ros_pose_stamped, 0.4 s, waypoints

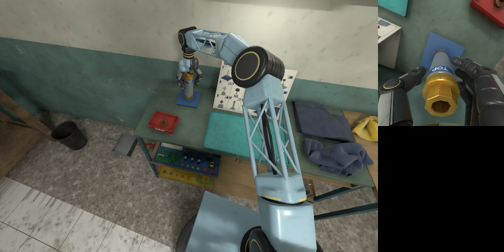R 766 538 146, 0 0 -100, -48 88 0, 68, tips 0 -47 176, 30 31 178, 0 44 178, -30 30 178. Camera 8 231 792, 55 22 -81, 37 -93 0
pose: {position: {x: 0.7659, y: 0.5383, z: 0.1463}, orientation: {x: -0.245, y: 0.969, z: -0.002, w: 0.001}}
gripper: {position: 0.0683}
thumb: {thumb_x: 0.0000, thumb_y: -0.0473, thumb_z: 0.1756}
index: {index_x: 0.0303, index_y: 0.0307, index_z: 0.1780}
middle: {middle_x: 0.0000, middle_y: 0.0443, middle_z: 0.1784}
ring: {ring_x: -0.0303, ring_y: 0.0303, ring_z: 0.1777}

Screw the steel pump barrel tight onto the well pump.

pose: {position: {x: 0.7665, y: 0.5379, z: 0.1460}, orientation: {x: -0.575, y: 0.818, z: 0.000, w: 0.001}}
gripper: {position: 0.0678}
thumb: {thumb_x: 0.0000, thumb_y: -0.0469, thumb_z: 0.1756}
index: {index_x: 0.0303, index_y: 0.0306, index_z: 0.1780}
middle: {middle_x: 0.0000, middle_y: 0.0442, middle_z: 0.1785}
ring: {ring_x: -0.0303, ring_y: 0.0302, ring_z: 0.1778}
